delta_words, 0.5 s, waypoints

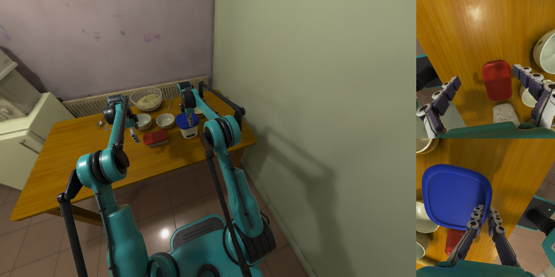R -117 655 671, 2 100 0, 45 0 -89, 11. L -447 675 580, 1 100 0, -36 1 93, 116. Camera 821, 0 77 63, 100 0 0

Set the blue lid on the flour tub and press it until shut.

R left 1 down 3 away 1 tipaway 0 open 14 L left 3 near 2 tipaway 0
